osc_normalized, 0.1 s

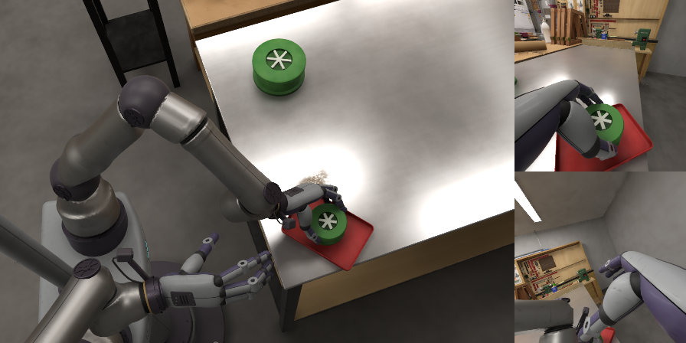R 377 -75 298, 71 61 -34, 70 -58 41, 106, tips 16 -12 136, 28 115 137, 5 116 138, -18 116 134. L 586 32 56, 45 -40 -80, -70 -71 -4, 79, tips 17 -5 137, 27 -100 138, 5 -101 138, -16 -95 134. Camera 394 -355 1222, 4 42 -91, 99 -14 -2

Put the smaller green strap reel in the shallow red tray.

[0.000, 0.000, 0.000, 0.000, 0.000, 0.000, -1.00, 0.000, 0.000, 0.000, 0.000, 0.000, 0.000, 0.000, 0.000, 0.000, 0.000, 0.000, 0.000, 0.001, -0.001, -0.015, 0.000, 0.000, 0.000, -0.21, 0.000, 0.000, 0.000, 0.000, 0.000, 0.000, 0.000, 0.000, 0.000, 0.000, 0.000, 0.000]
